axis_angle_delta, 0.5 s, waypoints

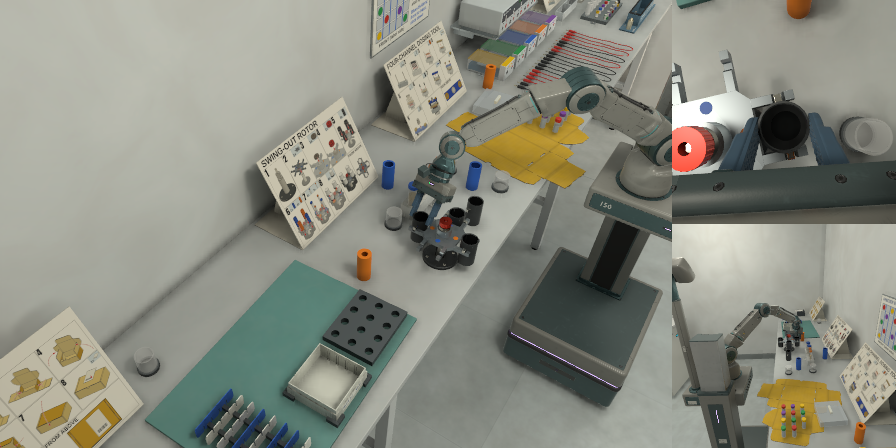R 610 -472 920, 47 -7 -88, -13 -99 1, 47. Base. Camera 1759 78 2083, -58 -43 -69, -59 81 -1

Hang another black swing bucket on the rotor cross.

position: 0.0 0.0 -0.4; rotation: -0.07 -0.66 -0.75 0.1; gripper: 5.9
base: 0.0 0.0 0.0
